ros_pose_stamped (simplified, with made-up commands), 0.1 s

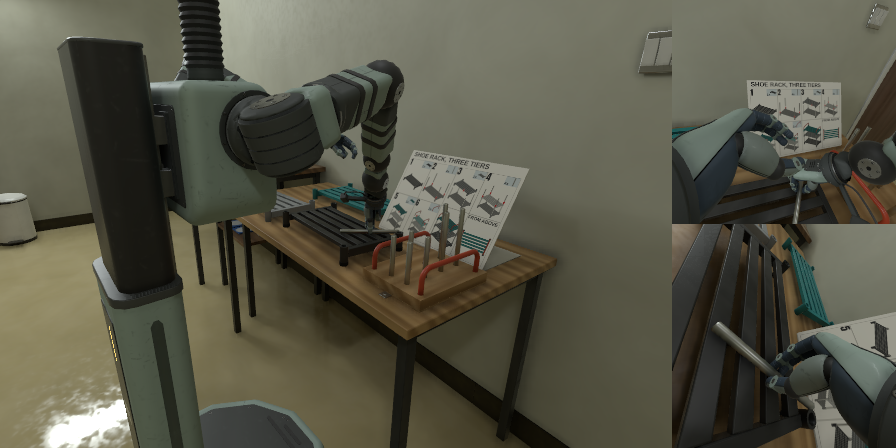R 545 70 761, 1 -2 -100, 71 70 -1, 9, tips 12 26 105, 20 46 105, 5 48 106, -8 36 47. L 519 147 980, 0 -82 -57, -100 0 0, 28, tips 13 -19 104, 20 -59 105, 5 -59 105, -8 -34 55. Base. Camera -214 -678 1147, 60 73 -33, 77 -64 1
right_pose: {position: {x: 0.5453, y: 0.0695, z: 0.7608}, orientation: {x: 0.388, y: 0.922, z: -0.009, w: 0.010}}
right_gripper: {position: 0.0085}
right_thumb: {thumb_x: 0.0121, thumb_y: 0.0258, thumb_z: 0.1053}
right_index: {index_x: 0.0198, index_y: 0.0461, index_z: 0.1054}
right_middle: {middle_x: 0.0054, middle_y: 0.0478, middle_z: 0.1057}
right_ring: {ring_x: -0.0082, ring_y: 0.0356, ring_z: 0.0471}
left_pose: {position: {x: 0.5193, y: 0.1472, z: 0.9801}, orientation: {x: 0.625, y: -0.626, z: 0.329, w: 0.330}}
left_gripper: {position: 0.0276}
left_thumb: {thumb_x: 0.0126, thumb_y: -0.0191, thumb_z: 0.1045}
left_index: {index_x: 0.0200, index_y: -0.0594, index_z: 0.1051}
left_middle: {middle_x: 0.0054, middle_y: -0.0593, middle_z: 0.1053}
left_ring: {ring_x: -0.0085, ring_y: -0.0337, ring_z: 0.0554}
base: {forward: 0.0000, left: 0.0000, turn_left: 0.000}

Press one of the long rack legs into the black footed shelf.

right_pose: {position: {x: 0.5457, y: 0.0696, z: 0.7607}, orientation: {x: 0.388, y: 0.922, z: -0.009, w: 0.010}}
right_gripper: {position: 0.0094}
right_thumb: {thumb_x: 0.0121, thumb_y: 0.0252, thumb_z: 0.1051}
right_index: {index_x: 0.0195, index_y: 0.0471, index_z: 0.1053}
right_middle: {middle_x: 0.0056, middle_y: 0.0487, middle_z: 0.1056}
right_ring: {ring_x: -0.0082, ring_y: 0.0345, ring_z: 0.0477}
left_pose: {position: {x: 0.5195, y: 0.1472, z: 0.9798}, orientation: {x: 0.625, y: -0.626, z: 0.329, w: 0.330}}
left_gripper: {position: 0.0277}
left_thumb: {thumb_x: 0.0125, thumb_y: -0.0185, thumb_z: 0.1045}
left_index: {index_x: 0.0200, index_y: -0.0591, index_z: 0.1051}
left_middle: {middle_x: 0.0054, middle_y: -0.0594, middle_z: 0.1053}
left_ring: {ring_x: -0.0085, ring_y: -0.0337, ring_z: 0.0555}
base: {forward: 0.0000, left: -0.0001, turn_left: 0.000}
